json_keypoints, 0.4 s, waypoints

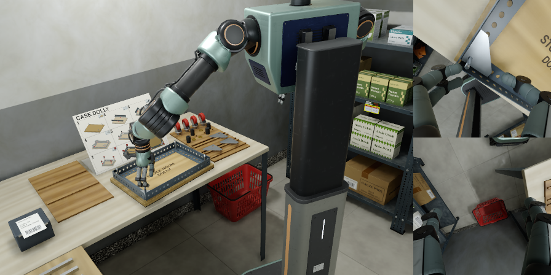R 514 -299 222, 0 0 -100, 0 100 0, 126, tips 0 -75 146, 12 74 147, -12 74 147. L 293 524 89, 0 0 -100, 84 -54 0, 58, tips 0 38 136, 12 -37 137, -12 -37 137. Base. Camera -934 665 895, 84 -28 -46, -34 -94 -6
{"right": {"points": [513.9, -299.4, 341.6, 513.7, -372.5, 221.7, 513.7, -226.4, 221.6], "thumb": [0.0, -74.9, 145.6], "index": [11.5, 73.7, 146.7], "middle": [-11.5, 73.7, 146.7]}, "left": {"points": [292.7, 523.6, 208.6, 325.4, 503.2, 88.5, 259.8, 544.9, 88.7], "thumb": [0.0, 37.9, 135.6], "index": [11.5, -37.2, 137.5], "middle": [-11.5, -36.6, 136.6]}, "base": [0.0, 0.0, 0.000]}

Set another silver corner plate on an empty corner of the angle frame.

{"right": {"points": [514.3, -299.9, 341.3, 513.9, -373.0, 221.3, 513.9, -226.9, 221.2], "index": [11.5, 73.6, 146.8], "middle": [-11.5, 73.6, 146.8]}, "left": {"points": [311.6, 467.9, 211.9, 322.3, 430.8, 91.8, 300.7, 505.6, 92.0], "thumb": [0.0, 38.0, 135.6], "index": [11.5, -36.9, 137.4], "middle": [-11.5, -36.9, 136.5]}, "base": [0.1, 0.1, 0.000]}
